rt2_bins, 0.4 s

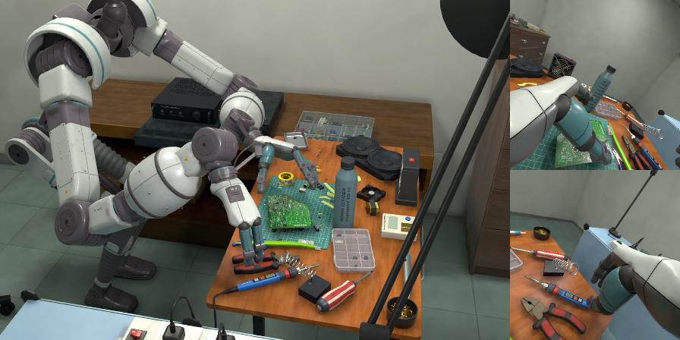R 742 -621 104, 13 -8 -99, 49 -86 14, 30, tips 21 33 153, 30 83 154, 6 84 155. L 771 -333 99, 30 -83 -47, -95 -28 -10, 117, tips 21 11 152, 30 -126 155, 6 -127 155. Camera 992 -1559 937, -20 82 -54, 97 23 -2

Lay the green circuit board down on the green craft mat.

0 115 141 151 99 80 131 191 128 128 128 128 128 128 128 128 128 119 158 160 128 128 128 4 128 128 128 128 128 128 128 128 128
